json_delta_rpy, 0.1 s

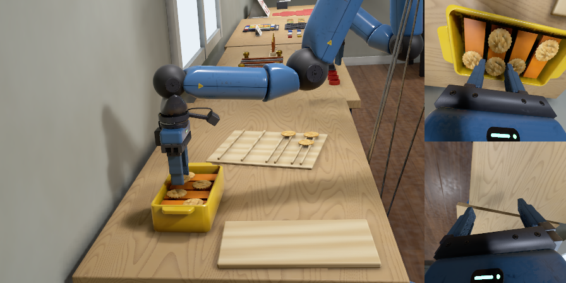R 332 -345 160, 11 -6 -99, 72 70 4, 94. L 458 515 77, 0 -1 -100, -26 97 0, 44. Base. Camera -137 1526 568, 42 -84 -33, -90 -42 -7

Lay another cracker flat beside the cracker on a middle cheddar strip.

{"left": {"position": {"x": -0.5, "y": 0.2, "z": -2.2}}}
